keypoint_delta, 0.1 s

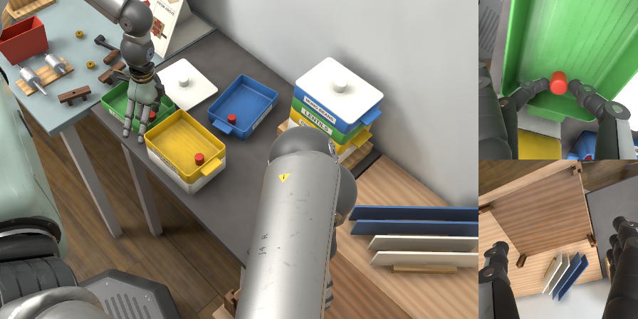R 115 725 275, 0 100 0, -47 0 88, 126, tips 0 -75 145, 23 74 147, 0 74 147, -23 74 147. L -217 987 787, 0 100 -1, 40 1 91, 24, tips 0 22 145, 23 -91 139, 0 -19 146, -23 -92 138. Base. Camera 1028, 2 84 55, 100 -2 0

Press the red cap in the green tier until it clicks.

R500500500500500500500500500 L500500500502500504498500496t500500500i500494496m500498500r500495496 B500500500
